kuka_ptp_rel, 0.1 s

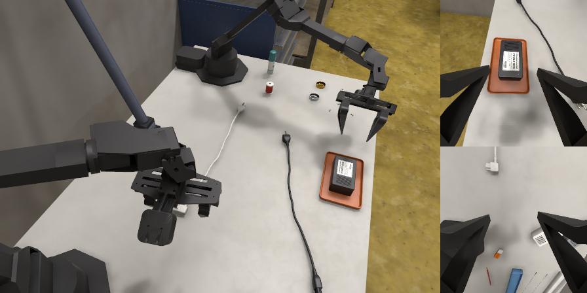R joints 42 -13 113 3 78 122, 271 -264 180, 0 7 -100, 98 17 1, 66. L joints 17 44 56 49 73 96, 579 161 114, -3 -74 -67, -100 0 4, 66. Camera 449 -521 700, -25 63 -74, 93 37 0

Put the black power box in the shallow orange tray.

END
